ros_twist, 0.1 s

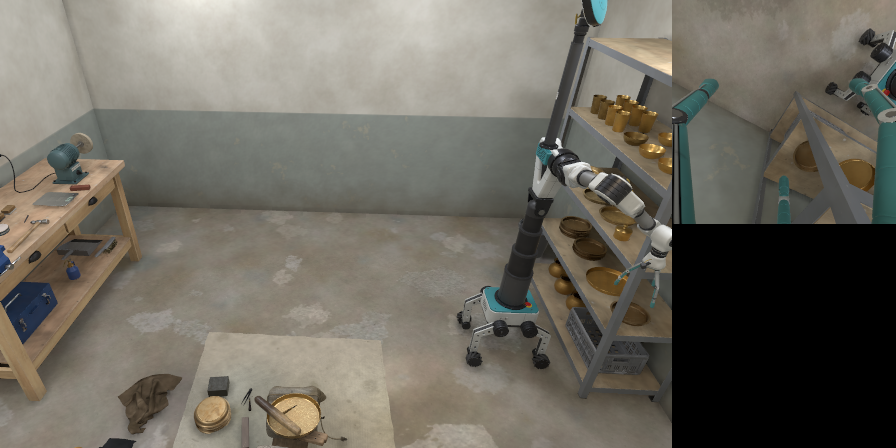R 300 -575 19, 0 1 -100, 0 100 1, 175, tips 0 -96 200, 83 48 200, -83 48 200. Base. Camera -1001 -2196 1360, -3 84 -53, 100 4 0

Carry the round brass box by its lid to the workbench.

twist: {linear: {x: -0.002, y: 0.011, z: 0.007}, angular: {x: 0.00, y: 0.00, z: 0.00}}
gripper: {position: 0.175}
thumb: {thumb_x: 0.000, thumb_y: 0.000, thumb_z: 0.000}
index: {index_x: 0.000, index_y: 0.000, index_z: 0.000}
middle: {middle_x: 0.000, middle_y: 0.000, middle_z: 0.000}
cmd_vel: {linear: {x: -0.154, y: 0.191}, angular: {z: 0.01}}
